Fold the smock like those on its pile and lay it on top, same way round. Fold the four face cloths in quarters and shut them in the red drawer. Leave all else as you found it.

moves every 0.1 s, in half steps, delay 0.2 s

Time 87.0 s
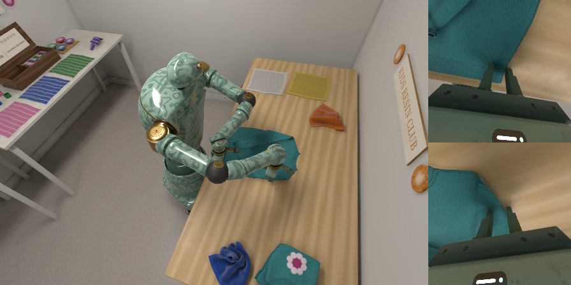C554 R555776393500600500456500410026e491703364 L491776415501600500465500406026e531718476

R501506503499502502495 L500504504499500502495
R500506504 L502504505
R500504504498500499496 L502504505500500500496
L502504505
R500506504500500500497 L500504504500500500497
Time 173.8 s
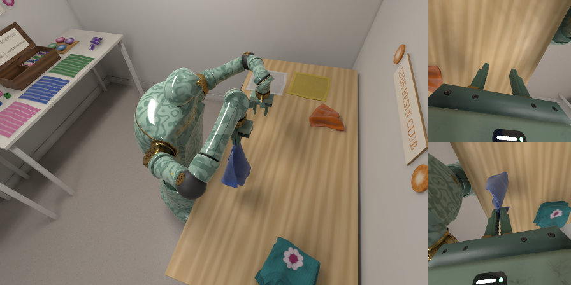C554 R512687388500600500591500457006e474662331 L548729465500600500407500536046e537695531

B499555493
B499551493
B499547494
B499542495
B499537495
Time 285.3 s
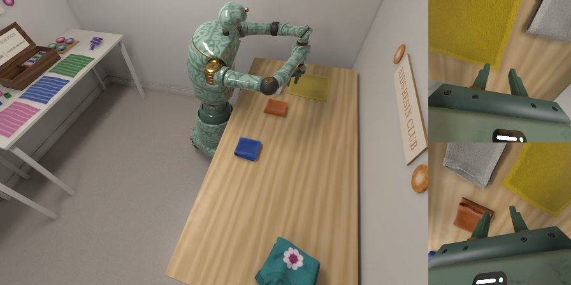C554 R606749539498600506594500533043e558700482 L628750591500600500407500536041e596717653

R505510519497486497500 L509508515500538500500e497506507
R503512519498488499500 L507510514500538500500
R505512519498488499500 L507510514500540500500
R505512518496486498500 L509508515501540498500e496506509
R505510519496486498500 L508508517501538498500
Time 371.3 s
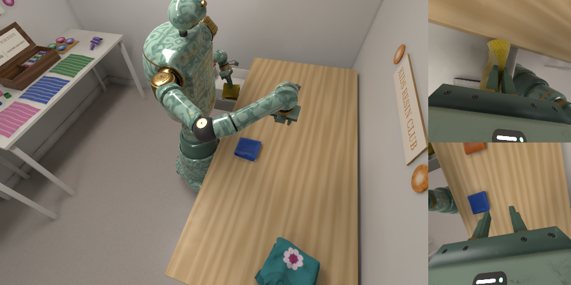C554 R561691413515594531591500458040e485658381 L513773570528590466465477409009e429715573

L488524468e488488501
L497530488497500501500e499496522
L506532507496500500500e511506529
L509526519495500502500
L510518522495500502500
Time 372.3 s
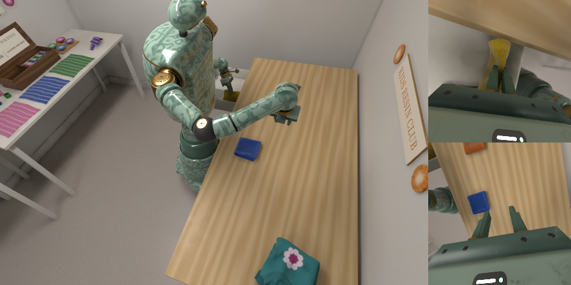C554 R561691413515594531591500458040e485658380 L514786569526588461466470411009e432716579

L513520525492500503500
L513522525491500505500
L513522525491500505500e531512520
L512522527489500504500
L511522525490500502500
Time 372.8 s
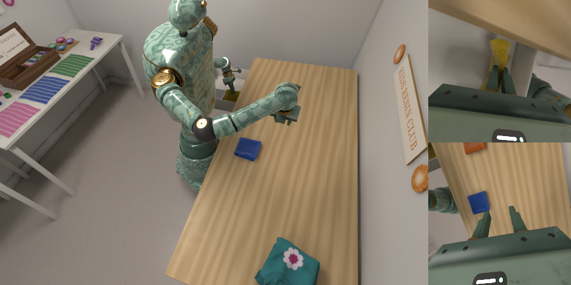C554 R561691413515594531591500458040e485658380 L517791575523586455467464413009e438718585

L509524524492500503500
L510524522492500503500
L510524522492500503500
L512524523492500503500
L509526524492500503500
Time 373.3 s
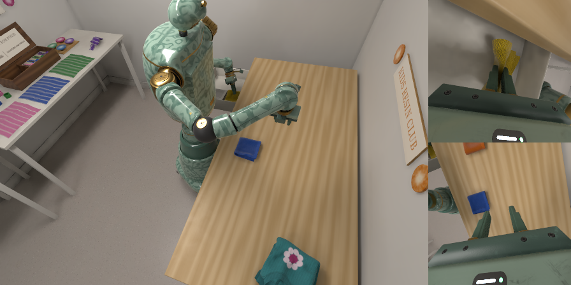C554 R561691413515594531591500458040e485658381 L520797581521583448468456416009e446721590

L509524524492500503500
L510524522491500505500
L509520519494500504500
L504510511
hold
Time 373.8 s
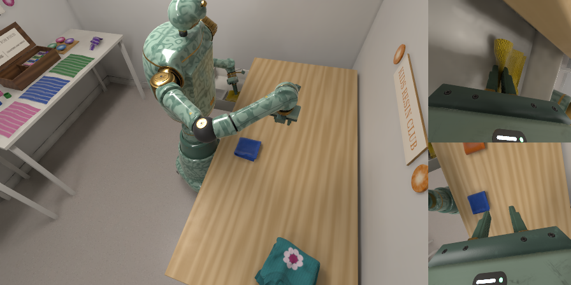C554 R561691413515594531591500458040e485658381 L523804587519579442470448420009e455723594

hold
hold
L501504503497500501511
L502506505497498501519
L501498512
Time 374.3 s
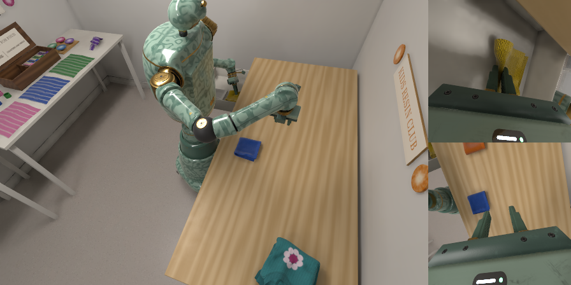C554 R561691413515594531591500458040e485658381 L523805588518579442470448420009e457724595

L500488520500500500504
L498480525
L498476525
L496474524
L495474522
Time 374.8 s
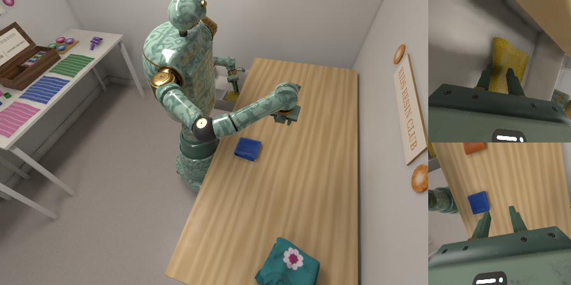C554 R561691413515594531591500458040e485658381 L524803592519579441470447420032e458723597

L495474522
L494476519500500500503e492490509
L495484511e494496504
L498494504
hold
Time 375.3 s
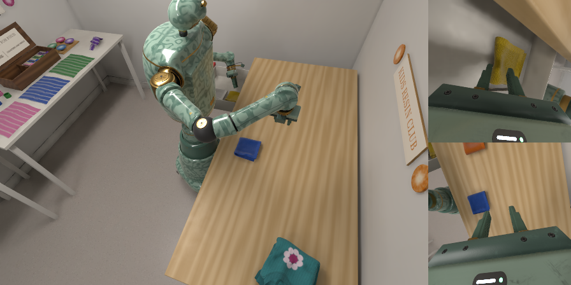C554 R561691413515594531591500458040e485658381 L522796598519579441470448420035e456719601

hold
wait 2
L501462494509502500505
L502424490519504502511
L501408487525506502500e456456525
L505412483525506502500e468460523
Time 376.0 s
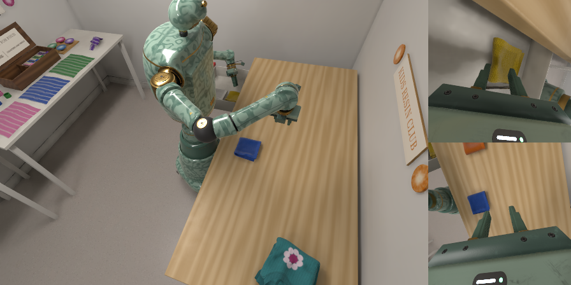C554 R561691413515594531591500458040e485658380 L523791598518581445470451418046e454718602

L517426466521504503500
L528440447518504504500
L532446437518504504500
L533448436518504504500e543496527
L534448436518504504500e559500530
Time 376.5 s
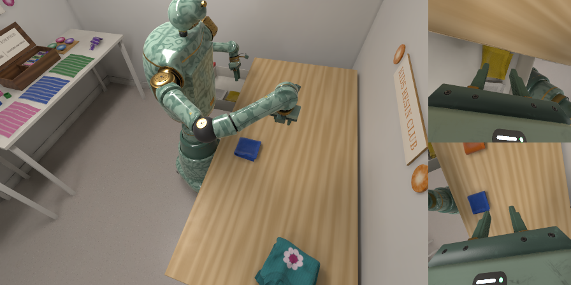C554 R561691413515594531591500458040e485658381 L527771589513592463467469411046e448708609

L534450436518502504500
L534464432514502504500
L534480428512502503500
L535488426512502503500e605518504
L535488426512500503500e611520492
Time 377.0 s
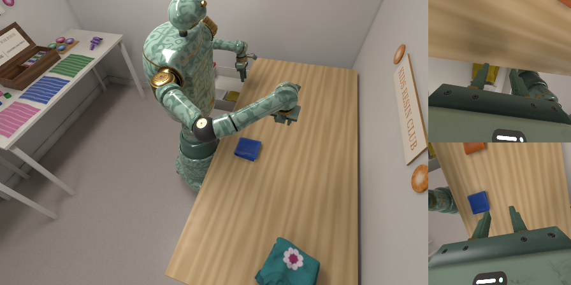C554 R561691413515594531591500458040e485658381 L537760571509597478465482408046e465708617

L535488426512500503500e614520480
L534488428513502501500e610520467
L536488428513502501500e606524452
L535486426512500503500e601524439
L535486424512500503500e595520428
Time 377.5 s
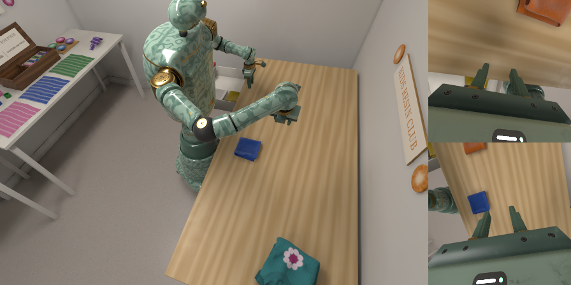C554 R561691413515594531591500458040e485658381 L546757551507599490464493407046e495713614

L535486424512502503500e588514423
L535488424512502503500e583508421
L537488425510502502500e580500422
L544494430509502500500e573488427
L549504434509502500500e561488426
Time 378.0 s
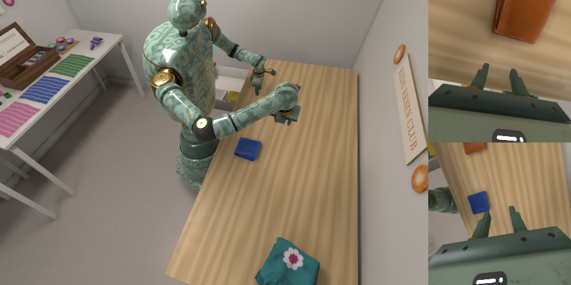C554 R561691413515594531591500458040e485658381 L556754531505600502463503407046e520717595

L551508437509500500500e545494422
L552508436507500499500e532500416
L554508436508502497500e525500413
L550508441508502497500e519498417
L529504463
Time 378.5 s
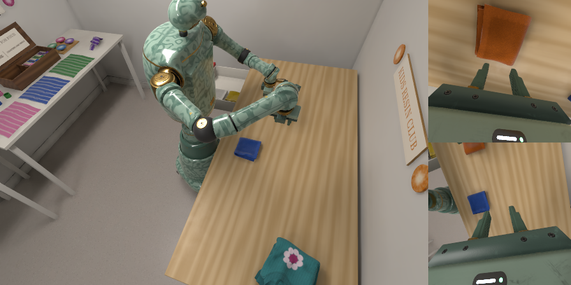C554 R561691413515594531591500458040e485658381 L569755513504599511462512408046e535715574

L508502486500500500500
hold
L499500502
L500504500499500497500
L506520496497502492500
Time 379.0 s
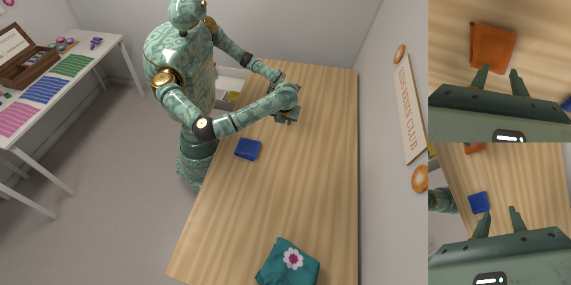C554 R561691413515594531591500458040e485658381 L574756506505599514461515409046e538714562

L510538493495504487500
L510548491491504485500
L510548491491504485500
L507540494496504489500
L503532497
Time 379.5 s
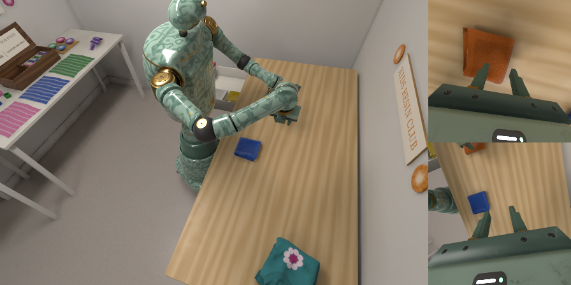C554 R561691413515594531591500458040e485658381 L576764505514599509460514409046e534718562

L503530499
L502528501
L500516500
hold
hold
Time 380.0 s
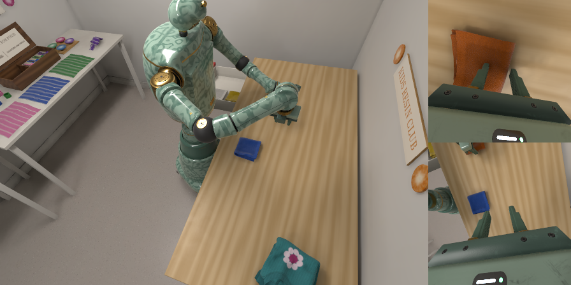C554 R561691413515594531591500458040e485658381 L577773504517598509460515410046e532720563

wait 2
L499500502
L499504502
L500506500
L500506500
L500506500
L499506502
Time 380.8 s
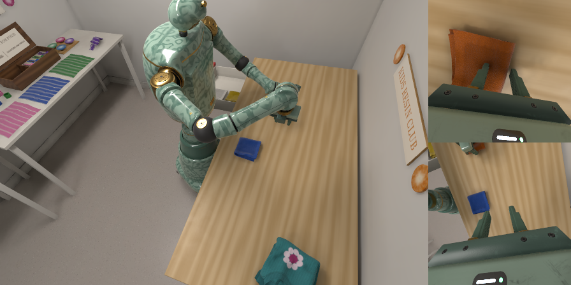C554 R561691413515594531591500458040e485658381 L577774504517598508460515410046e531720563

hold
L500504500
hold
L497504501
L497506501
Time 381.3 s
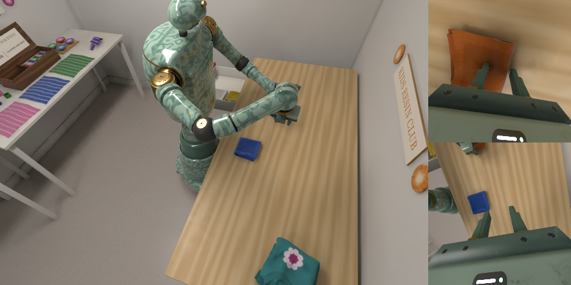C554 R561691413515594531591500458040e485658381 L577775504517598509460515410046e531720562

hold
hold
hold
L499506502497500501496
hold
L499506502499500502495
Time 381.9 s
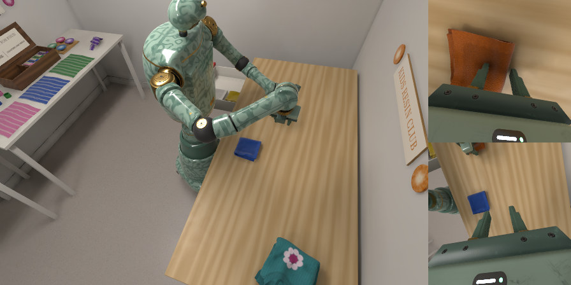C554 R561691413515594531591500458040e485658381 L577775504518598509460515410045e531720562

L500506504
L500506504500500500495
hold
L498508504497500501494
L500506504
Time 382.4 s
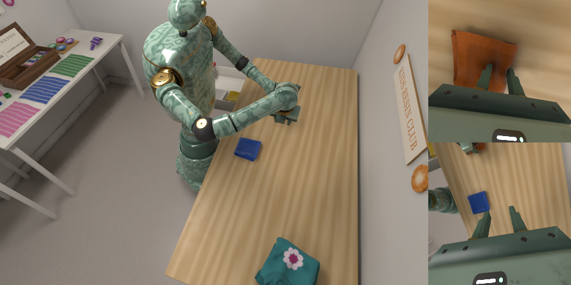C554 R561691413515594531591500458040e485658381 L578775505518598509460516410032e531720563

L500506504499500502495
hold
L498508504499500502495
L500508504
L500508504497500501491
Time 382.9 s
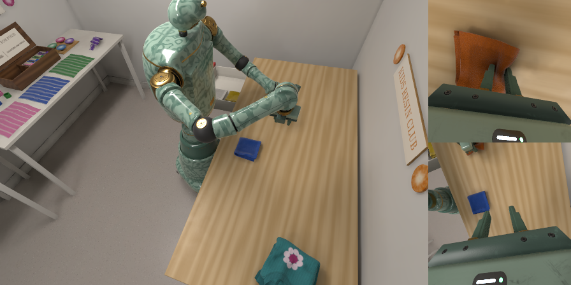C554 R561691413515594531591500458040e485658381 L578775506518598509459515410019e531720563

L501506507498498499491
L501508507500498500494
L501508507499500502494
L501506507499500502495
L501508507500500500495
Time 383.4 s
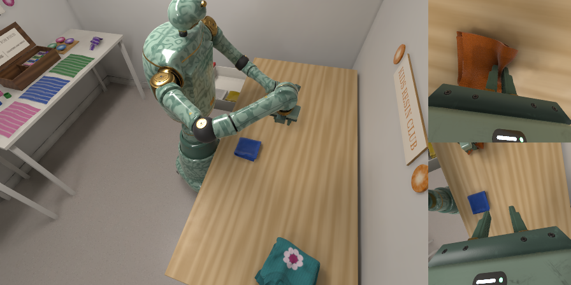C554 R561691413515594531591500458040e485658381 L578774506518598508460515410009e531720564

L499508506502500501495
hold
L500508504
hold
hold
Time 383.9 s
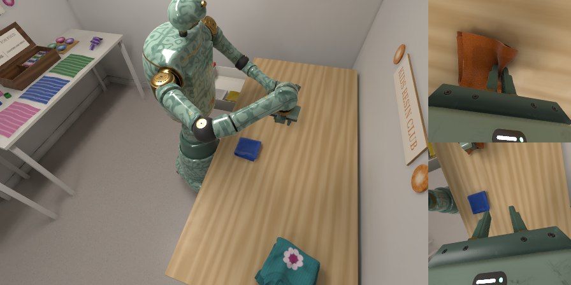C554 R561691413515594531591500458040e485658381 L579774507517598508460514410009e531720565

L500494509
L503480514
L502472516
L502464516502498501500
L502452520
L503442523
